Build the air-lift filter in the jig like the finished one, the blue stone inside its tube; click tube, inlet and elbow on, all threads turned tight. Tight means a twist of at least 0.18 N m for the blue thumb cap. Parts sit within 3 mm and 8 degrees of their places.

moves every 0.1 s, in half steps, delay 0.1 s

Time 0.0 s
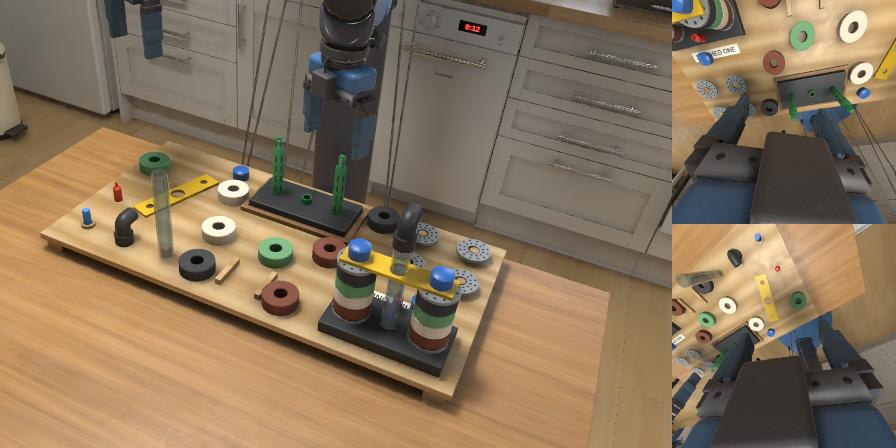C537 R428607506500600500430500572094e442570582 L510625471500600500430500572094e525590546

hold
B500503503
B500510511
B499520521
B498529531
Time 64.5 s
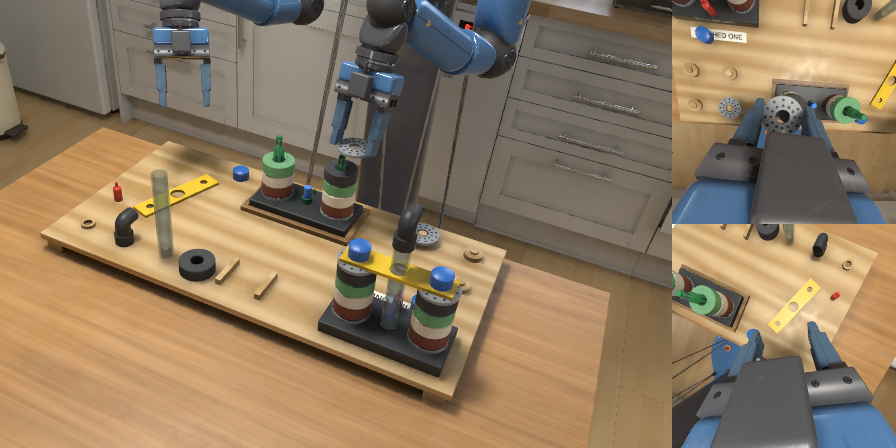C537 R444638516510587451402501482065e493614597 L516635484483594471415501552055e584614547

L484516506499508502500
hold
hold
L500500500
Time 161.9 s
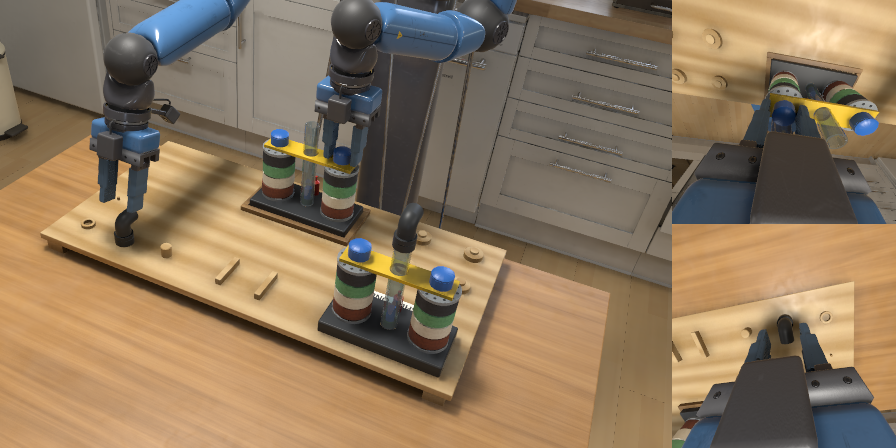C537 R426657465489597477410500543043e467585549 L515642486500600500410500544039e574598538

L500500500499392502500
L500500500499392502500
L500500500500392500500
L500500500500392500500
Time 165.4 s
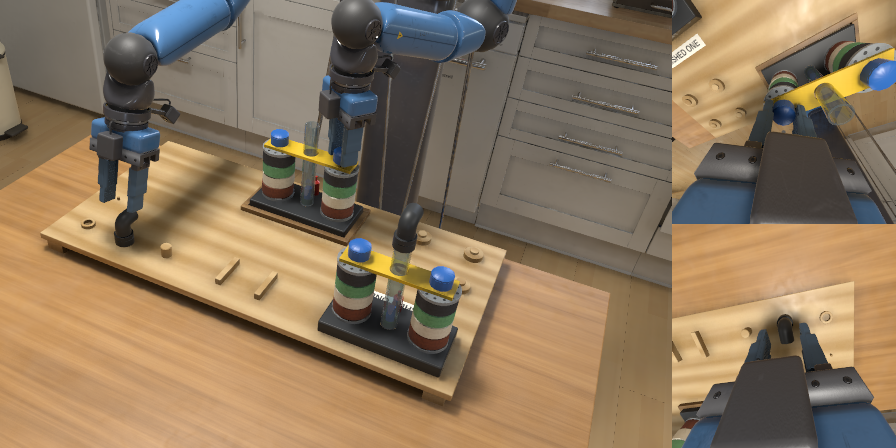C537 R426657465489597477410500543043e467585549 L515642487500600500460500592031e574598538

L500500500500608500500
L500500500500608500500
L500500500500608500500
L500500500500608500500
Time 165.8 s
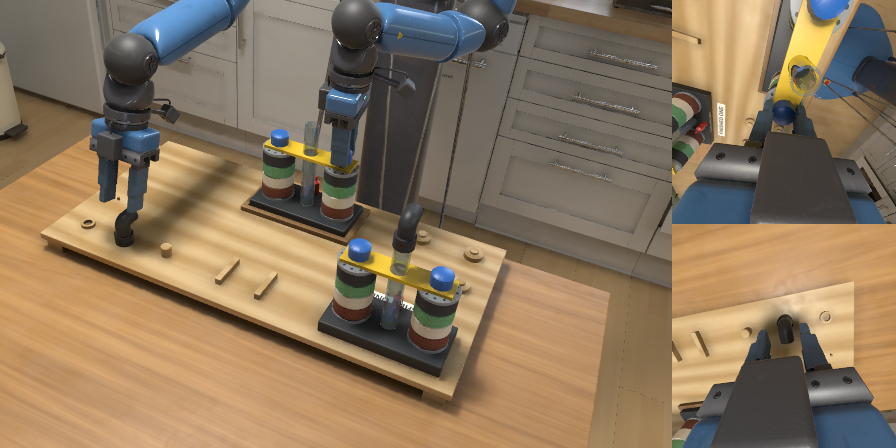C537 R426657465489597477410500543043e467585549 L515642487500600500540500591031e574598538

L500500500500608500500
L500500500500608500500
L500500500500608500500
L500500500500608500500
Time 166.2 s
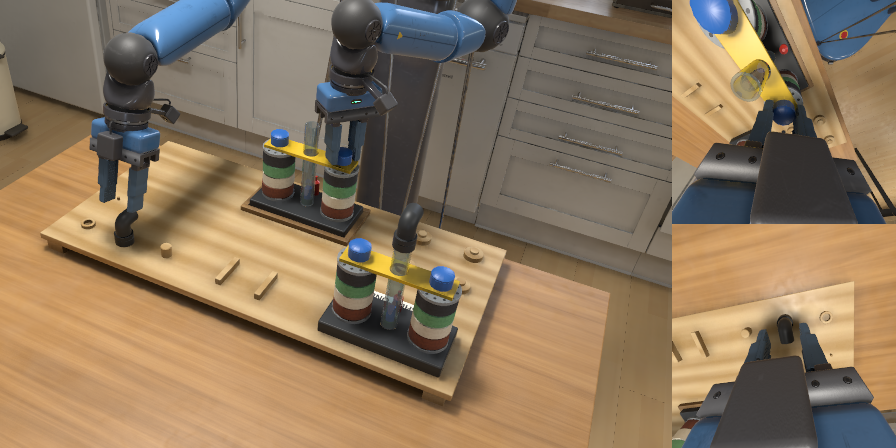C537 R426657465489597477410500543043e467585549 L515642487500600500595500532031e574598538

L500500500500608500500
L500500500500602500510
L500500500500572500508
L500500500500536500500
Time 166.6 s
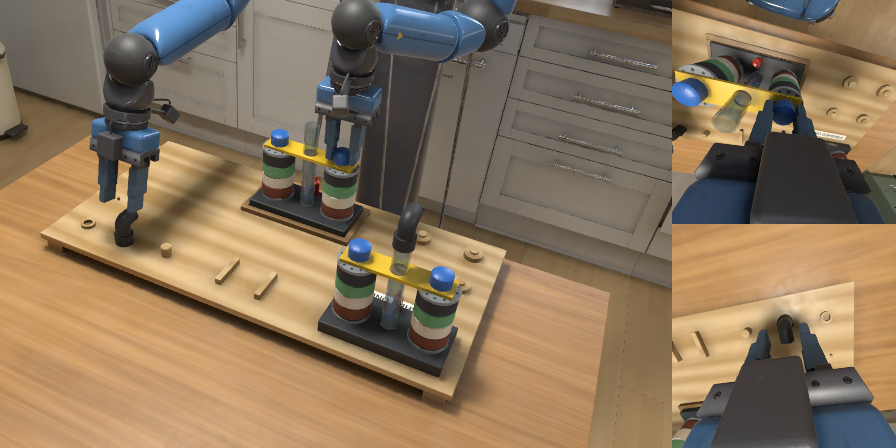C537 R426657465489597477410500543043e467585549 L515642487500600500589500454031e574598538

hold
L502500501500502500500
hold
hold
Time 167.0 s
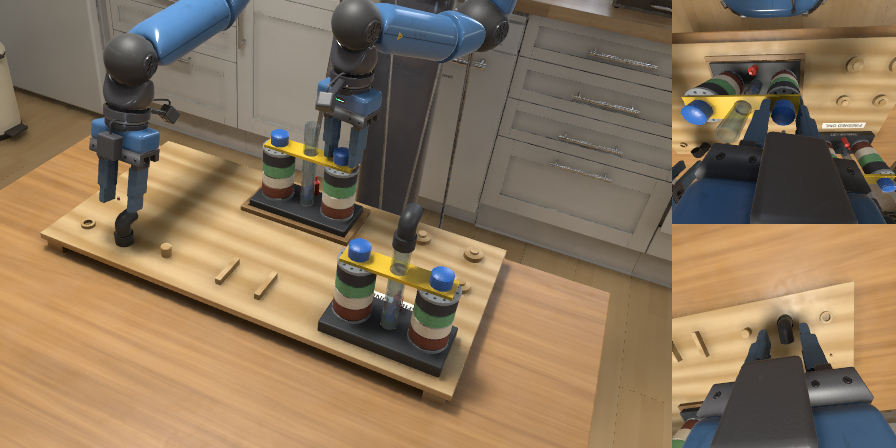C537 R426657465489597477410500543043e467585549 L515642487500600500580500440039e574598538

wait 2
L500500500500454500500
L500500500500408500500
L500498500500394500500
L500498500500394500500
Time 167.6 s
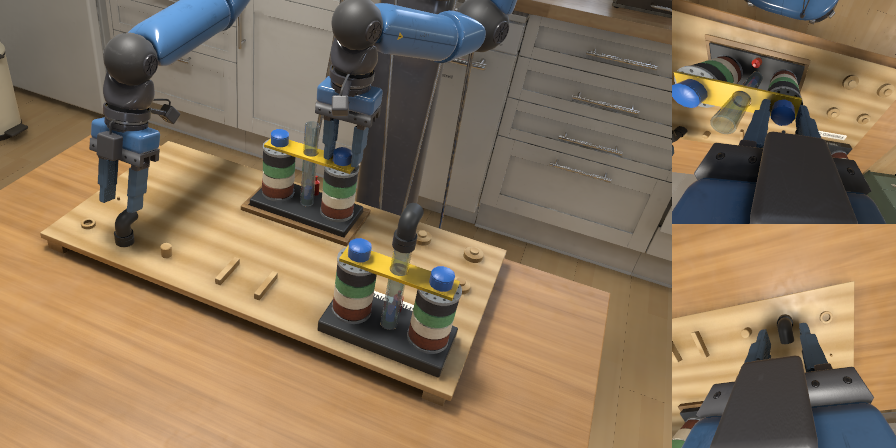C537 R426657465489597477410500543043e467585549 L515642487500600500596500471039e574598538

L500500500500392500500
L500500500500392500500
L500500500500392500500
L500500500500392500500
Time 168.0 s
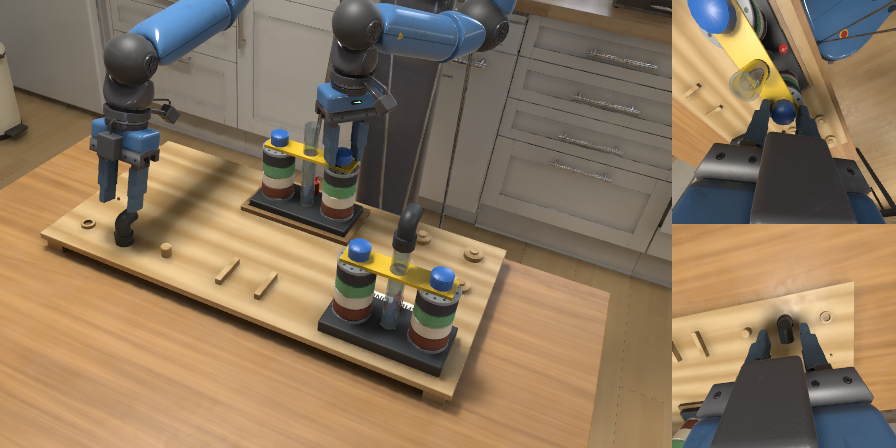C537 R426657465489597477410500543043e467585549 L515642487500600500587500550039e574598538

L500500500500392500500
L500498500500392500500
L499498502500392500500
L499500502500392500500
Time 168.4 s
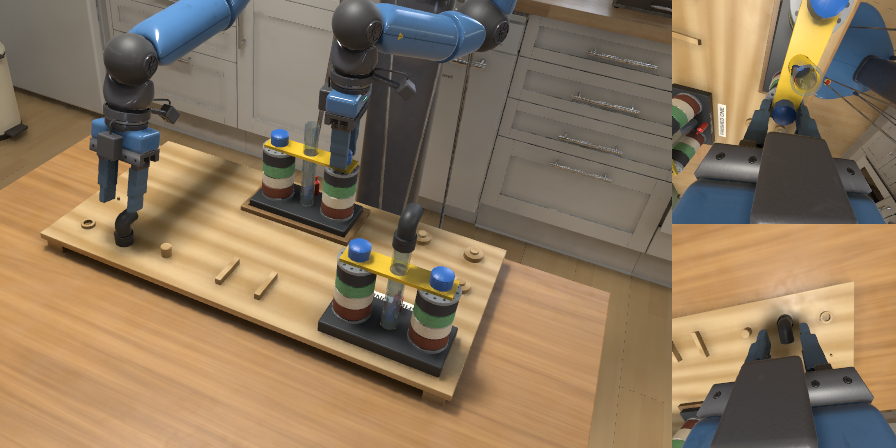C537 R426657465489597477410500543043e467585549 L515642486500600500522500598039e574598538

L502500501500392500500
L500500500500392500500
L500500500500392500500
L500498500500392500500
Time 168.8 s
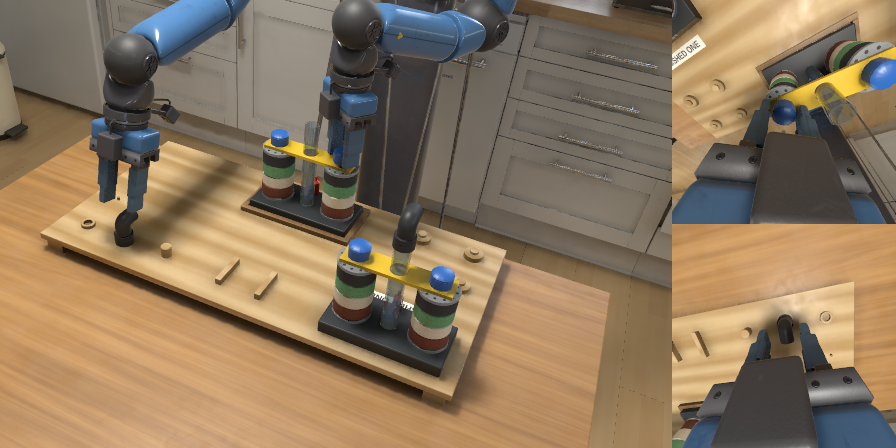C537 R426657465489597477410500543043e467585549 L515642487500600500443500582039e574598538

L500498500500392500500
L500500500500392500500
L500500500500392500500
L500500500499392502500
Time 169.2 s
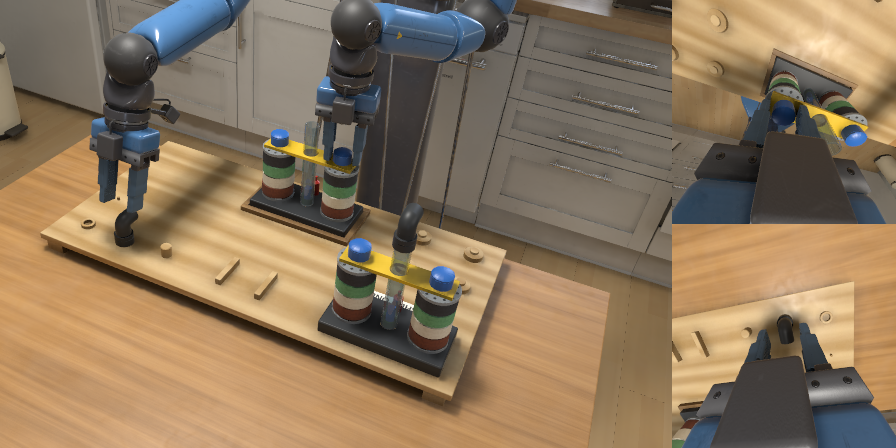C537 R426657465489597477410500543043e467585549 L515642487500600500401500514039e574598538

L502500501499390502500
L502498501500392500500
L500498500500392500500
L499500502500392500500
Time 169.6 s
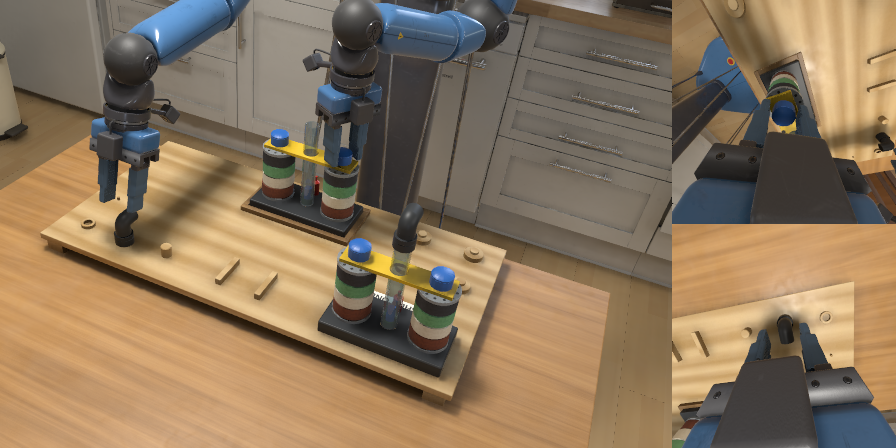C537 R426657465489597477410500543043e467585549 L515642487500600500423500437039e574598538

L499500502500392500500
L500500500500392500500
L500500500500392500500
L500500500500398500487
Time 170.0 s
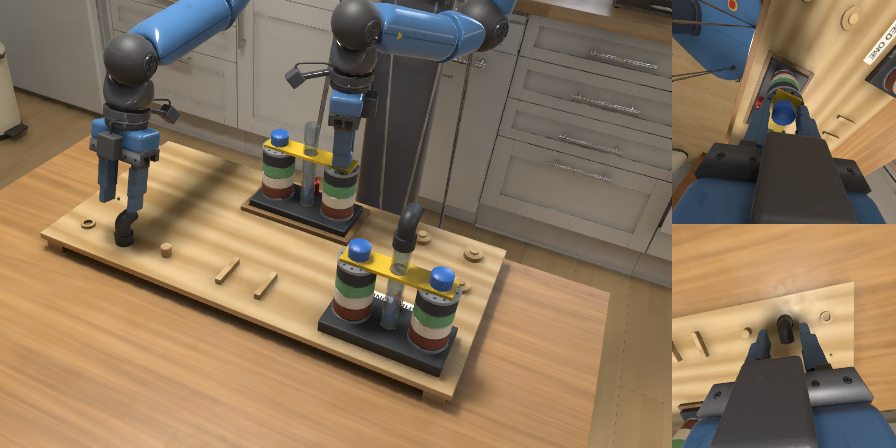C537 R426657465489597477410500543043e467585549 L515642487500600500494500400039e574598538

L500498500500430500500
L500498500500464500500
hold
hold
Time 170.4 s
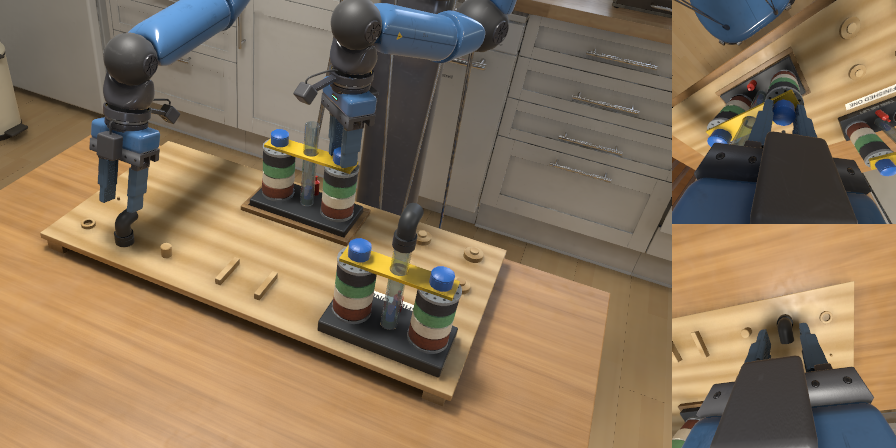C537 R426657465489597477410500543043e467585549 L515642487500600500547500412031e574598538

L500500500498500501494
hold
L500500500500500500500
hold
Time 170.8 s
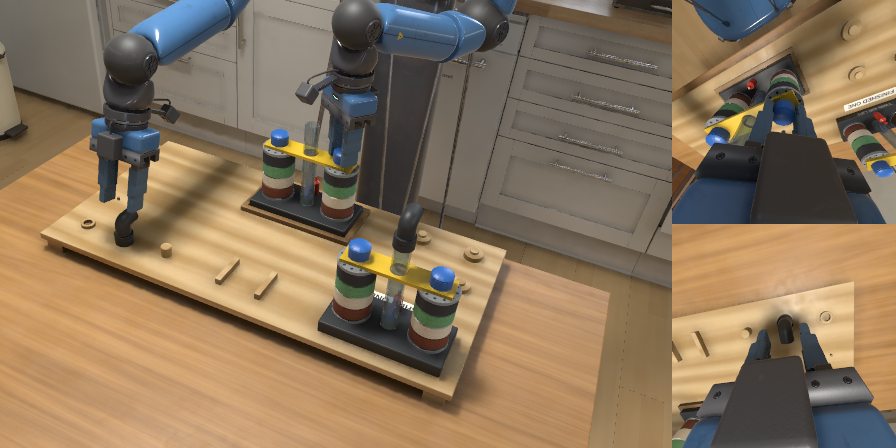C537 R426657465489597477410500543043e467585549 L515642487500600500548500412031e575598538

hold
L500500500500546500500
L500500500500592500500
L500500500500606500500
L500500500500608500500
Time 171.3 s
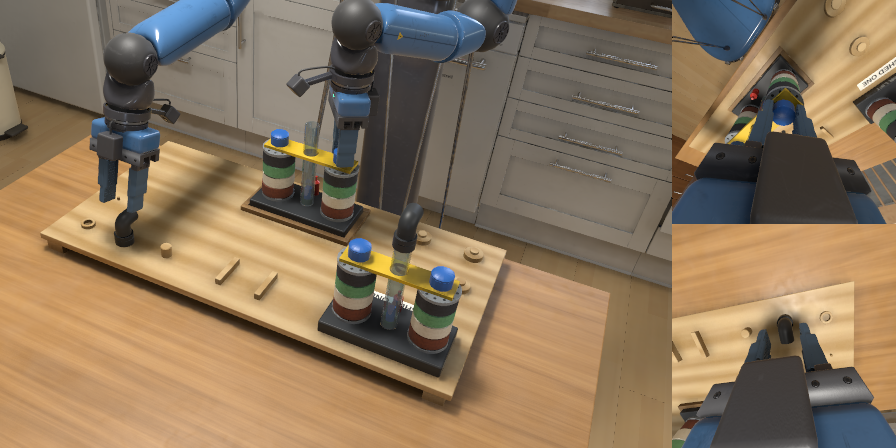C537 R426657465489597477410500543043e467585549 L515642487500600500505500400031e574598538

L500500500500608500500
L500500500500608500500
L500500500500608500500
L500500500500608500500
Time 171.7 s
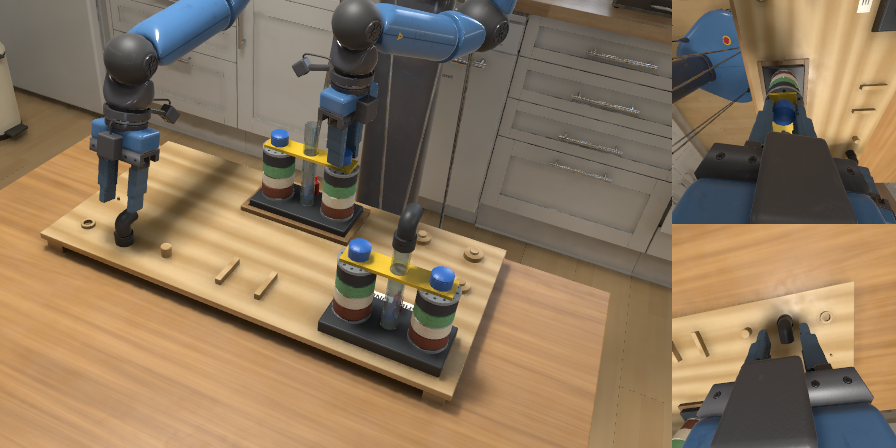C537 R426657465489597477410500543043e467585549 L515642487500600500430500428031e574598538

L500500500500608500500
L500500500500608500500
L500500500500608500500
L500500500500608500500
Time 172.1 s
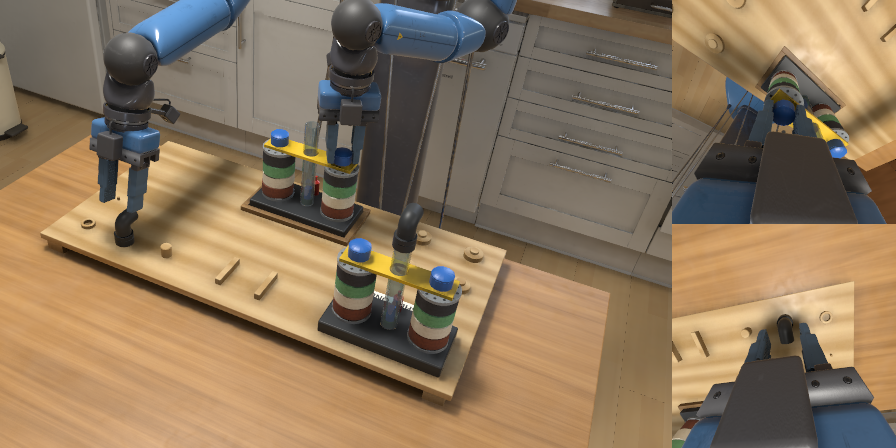C537 R426657465489597477410500543043e467585549 L515642487500600500400500502031e574598538

L500500500500608500500
L500500500500610500500
L500500500500610500500
L502500501500608500500
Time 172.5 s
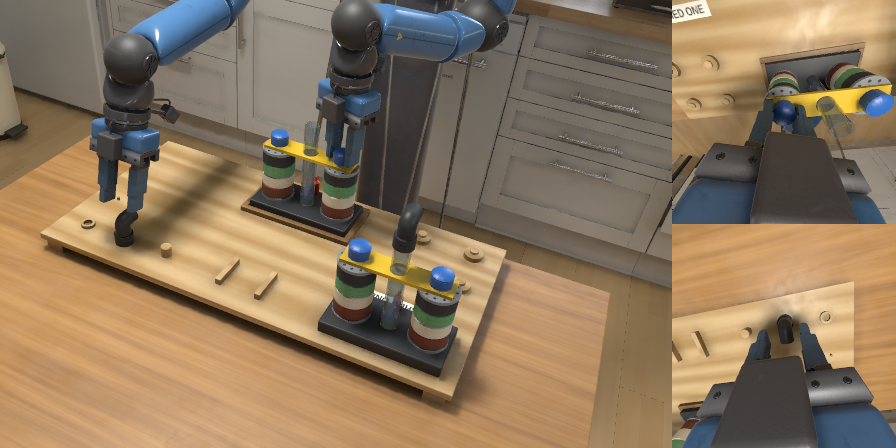C537 R426657465489597477410500543043e467585549 L515642487500600500434500576031e574598538

L502500501500608500500
L502500501500608500500
L500500500500608500500
L500500500500608500500
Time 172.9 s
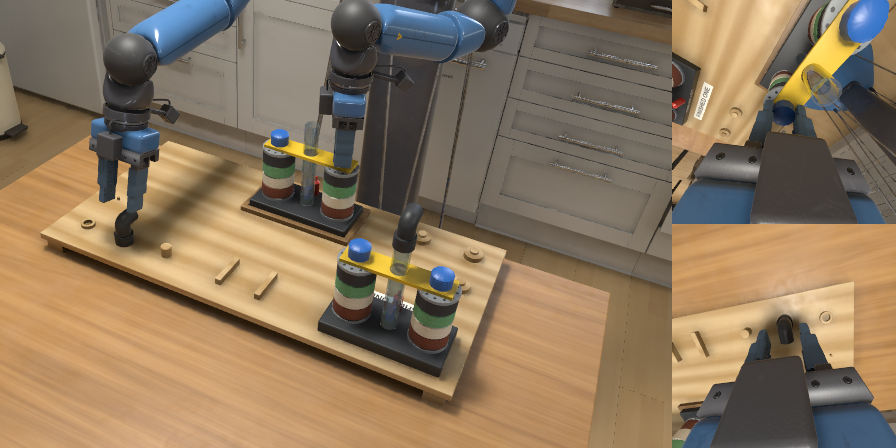C537 R426657465489597477410500543043e467585549 L515642487500600500511500599031e574598538

L500500500500608500500
L500500500500608500500
L502500499500608500500
L502500499500608500500
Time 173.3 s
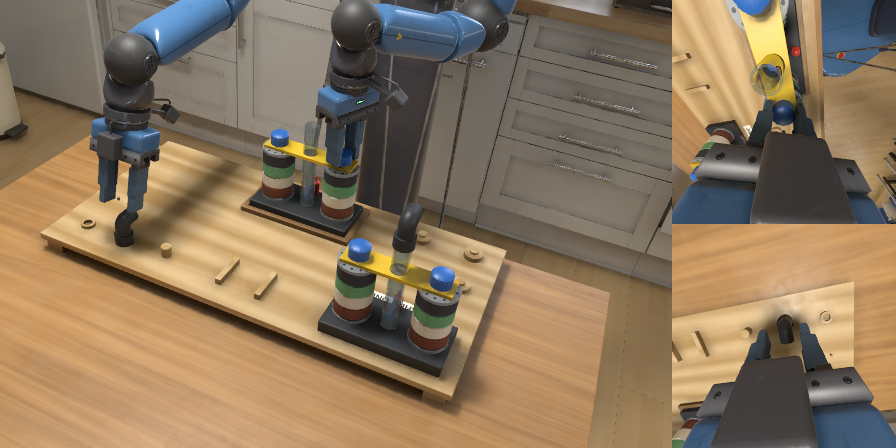C537 R426657465489597477410500543043e467585549 L515642487500600500580500559031e574598538

L501500498500608500500
L500500500500608500500
L500500500500608500500
L500500500500602500510
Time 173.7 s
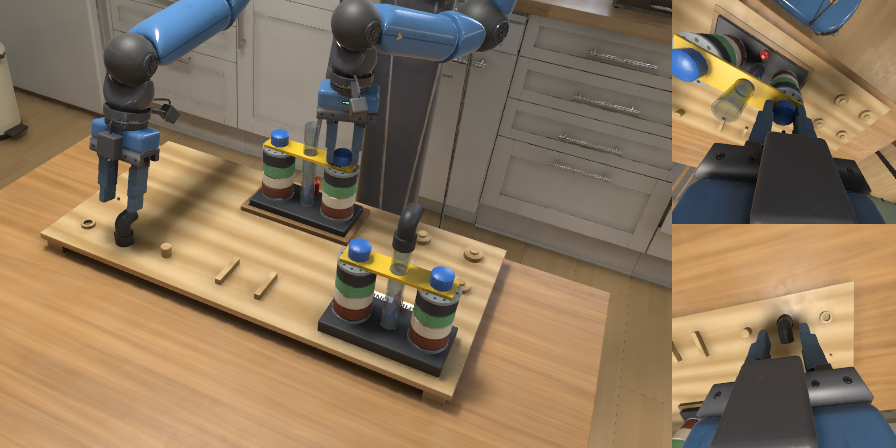C537 R426657465489597477410500543043e467585549 L515642487500600500598500481031e574598538

L501500498500570500508
L501500498500536500500
hold
hold
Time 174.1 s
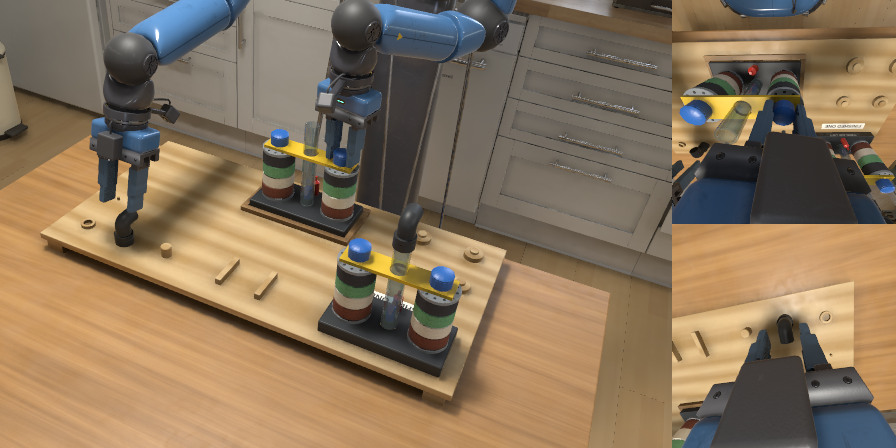C537 R426657465489597477410500543043e467585549 L515642487500600500580500440033e574598538

L500498500500500500500
hold
hold
hold
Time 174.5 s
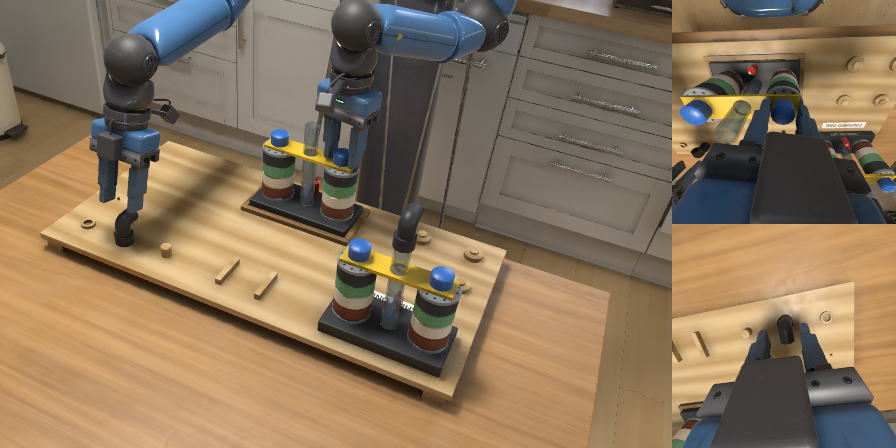C537 R426657465489597477410500543043e467585549 L515642486500600500580500440039e574598538

hold
L502500501500454500500
L502500501500408500500
L500500500500392500500
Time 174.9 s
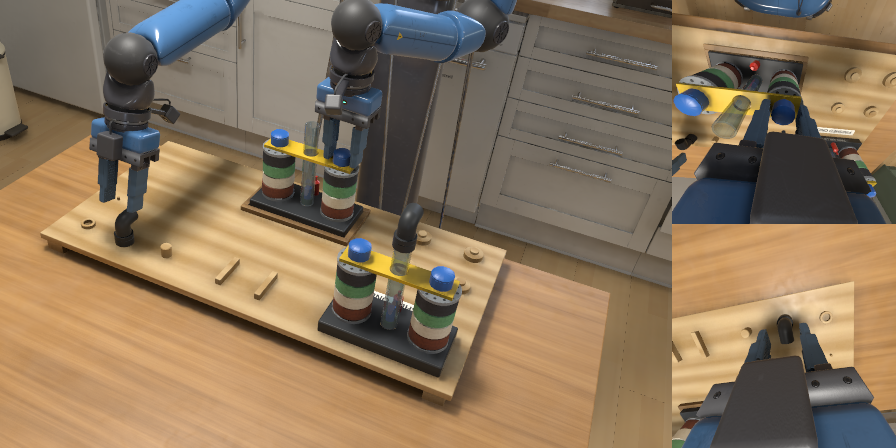C537 R426657465489597477410500543043e467585549 L515642487500600500592500461039e574598538

L500500500500392500500
L500500500500392500500
L500500500500392500500
L500500500500392500500
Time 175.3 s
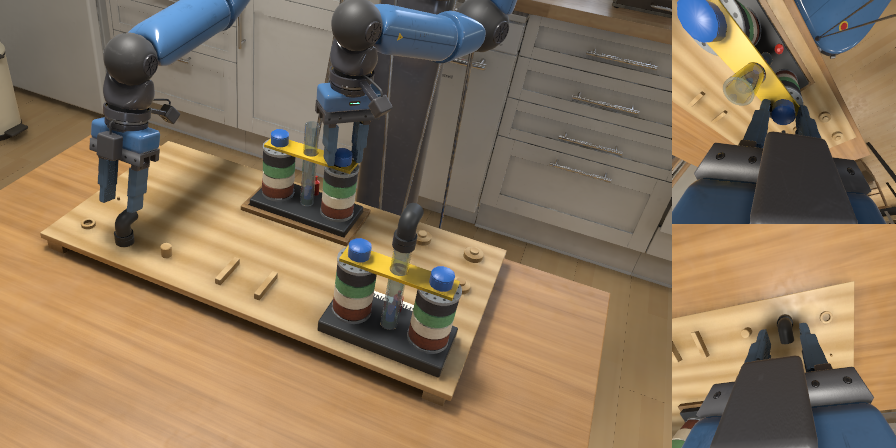C537 R426657465489597477410500543043e467585549 L515642487500600500591500541039e574598538

L500498500500392500500
L500498500500392500500
L499500502500392500500
L499500502500390500500
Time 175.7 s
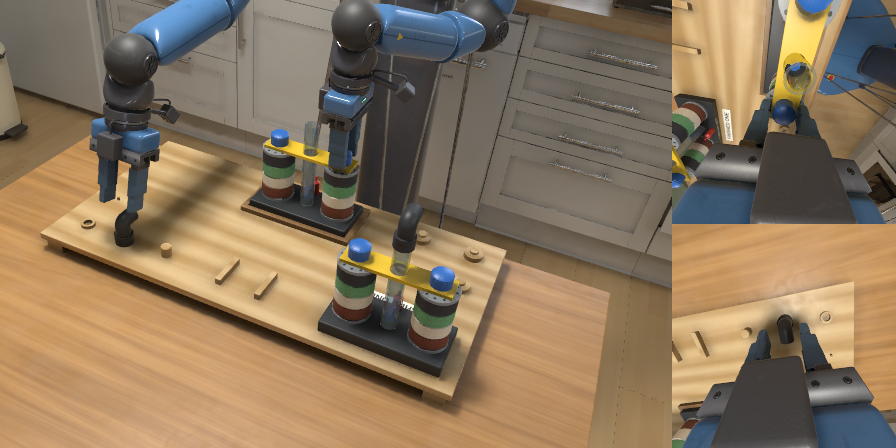C537 R426657465489597477410500543043e467585549 L515642486500600500531500595039e574598538

L500500500500390500500
L500500500500392500500
L500500500500392500500
L502498501500392500500
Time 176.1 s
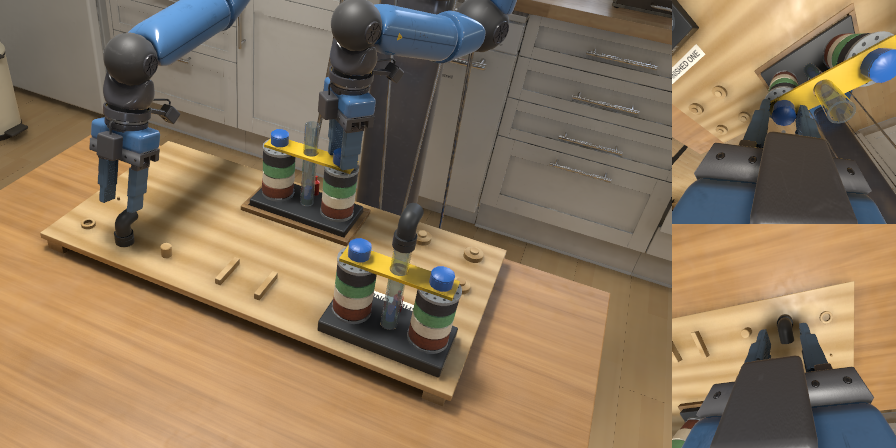C537 R426657465489597477410500543043e467585549 L515643487500600500451500587039e574598538

L502498501500392500500
L500500500500392500500
L500500500500392500500
L500500500500390500500
